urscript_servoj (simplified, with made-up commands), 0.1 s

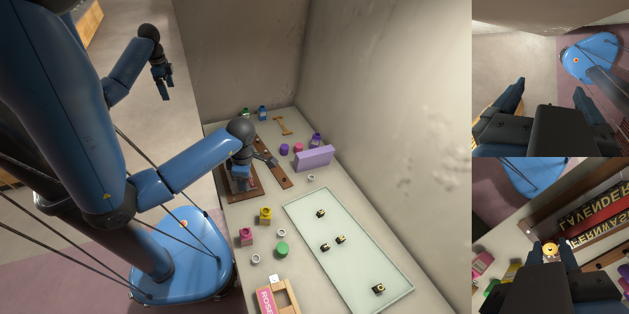R joints -3 -20 116 0 -96 -135, 312 -204 48, 0 0 -100, 67 74 0, 33. L joints 27 -15 130 0 -113 -62, 300 329 143, 1 1 -100, -56 -83 -1, 94. Torso joints 845. Base. Camera 91 -536 629, 34 57 -75, 82 -57 -6
right: servoj([-0.0461, -0.3434, 2.0199, 0.0037, -1.6792, -2.3550])
right: rq_move(166)
left: servoj([0.4779, -0.2689, 2.2622, 0.0002, -1.9803, -1.0770])
left: rq_move(0)
set_torso([0.845])
set_base([0.000, 0.000, 0.0000])

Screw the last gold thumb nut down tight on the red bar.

right: servoj([-0.0438, -0.3446, 2.0200, 0.0029, -1.6789, -2.5717])
right: rq_move(255)
